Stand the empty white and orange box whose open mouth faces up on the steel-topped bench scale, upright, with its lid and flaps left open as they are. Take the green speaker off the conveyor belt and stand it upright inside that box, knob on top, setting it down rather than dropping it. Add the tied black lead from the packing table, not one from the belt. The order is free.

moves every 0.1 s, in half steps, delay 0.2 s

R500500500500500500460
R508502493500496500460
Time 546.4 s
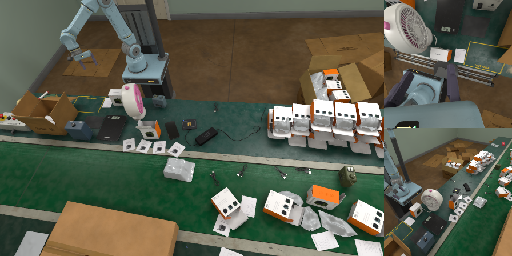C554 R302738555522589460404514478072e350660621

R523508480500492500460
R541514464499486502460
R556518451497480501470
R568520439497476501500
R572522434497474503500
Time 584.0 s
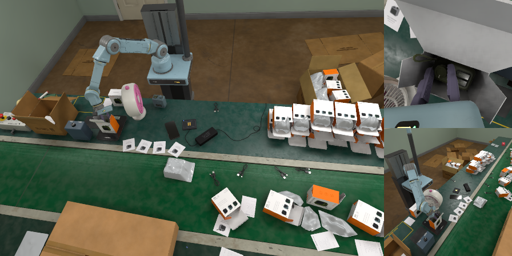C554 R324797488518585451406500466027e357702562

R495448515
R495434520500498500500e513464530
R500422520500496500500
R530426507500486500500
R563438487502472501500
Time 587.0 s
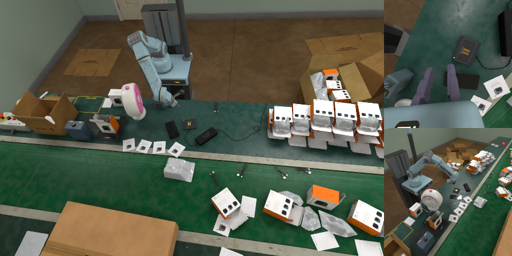C554 R456791503538588528562498422027e408694545

R597530525500462500500
R596530527499460502500
R596530527499462502500
R596530527499462502500
R597530525499462502500
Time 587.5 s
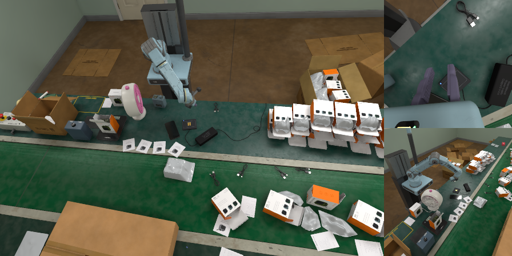C554 R482799510525588539586499449027e427703539

R597530525499462502500
R597530525499462502500e580558493
R588528523499464502500e576556498
R577524520500468500500
R559518516500476500500
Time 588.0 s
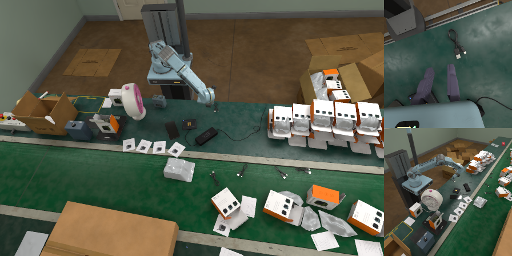C554 R507807516508589545598500482028e449718536

R540514510500484500500
R518506504
hold
R500500500498500499500
hold
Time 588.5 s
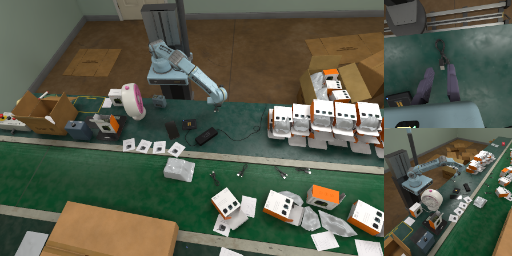C554 R517810519502589546600500495027e458724538

hold
R498516510500498500500
R495534520500496500500
R496550529500494500500
R496556531500492500500
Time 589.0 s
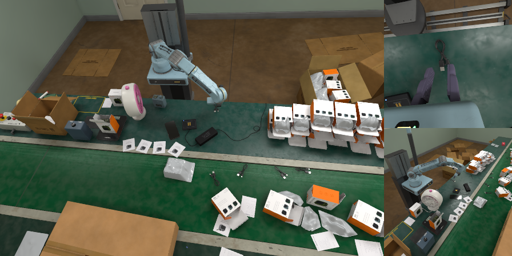C554 R516813521501589545600500497028e458725537

R497552525
R496542514
R494530504500498500500
R490522502
R493512501
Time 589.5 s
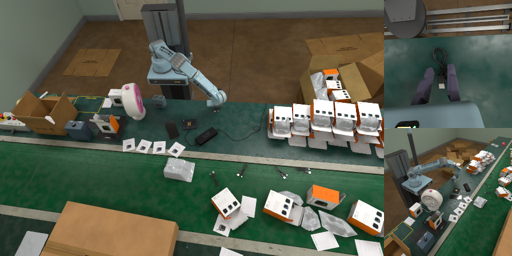C554 R515826526500589546600500501028e460730536

hold
hold
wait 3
R500500500500500500472
hold
hold
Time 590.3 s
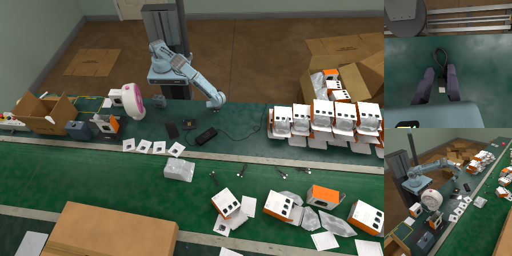C554 R514827526499589546600500502027e460731536

hold
hold
hold
hold
hold
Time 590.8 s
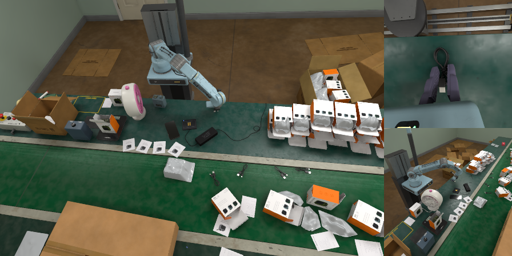C554 R514827526499589546600500502017e460731536

R500482500
R496462498500502500500
R483446494500504500500
R466442489500508500500
R440446481500514500500
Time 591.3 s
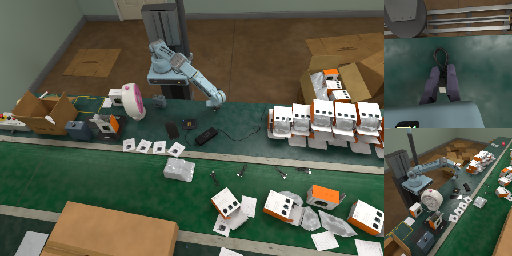C554 R513822526500589546600500500017e457725537

R421454476501518498500e424448493
R410460471501522498500e415452494
R408460471501522498500
R409460473503522499500
R407460472500522500500
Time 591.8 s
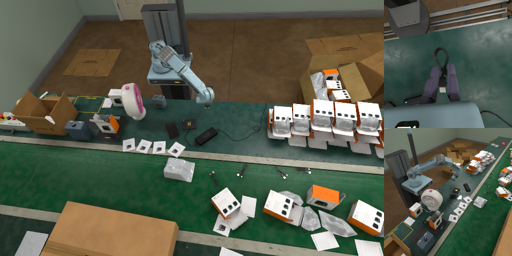C554 R495809520508589545599499485017e438711537

R408460471500522500500
R410460471501522498500
R408460471501522498500
R408460471501522498500
R407460472501522498500
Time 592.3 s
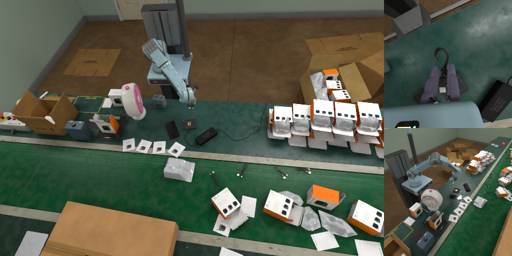C554 R470798512518589542593498464017e419700541

R408460471501522498500e435478521
R410460471501522498500e438480520
R408460471500522500500e444482521
R408460471500522500500
R408460471501522498500
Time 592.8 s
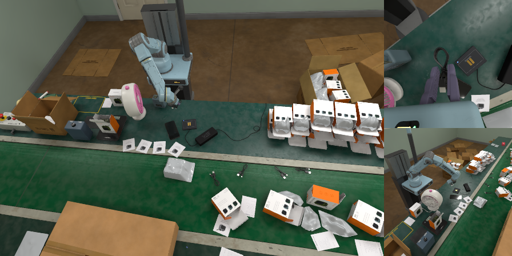C554 R445787505528588538584496446017e402693547

R408460471501522498500
R408460471501522498500
R408460471501522498500
R408460471501522498500
R410460471501520498500
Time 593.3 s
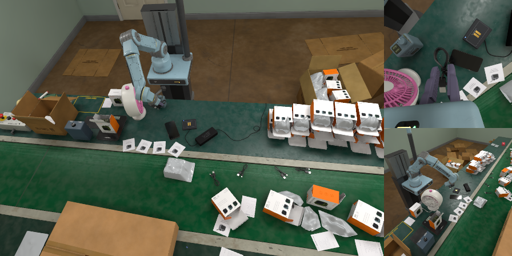C554 R420776497537588531571496429016e390691552

R409462469500522500500
R408464471500522500500
R406466474501522498500
R404470478499524497500
R398478482499526497500
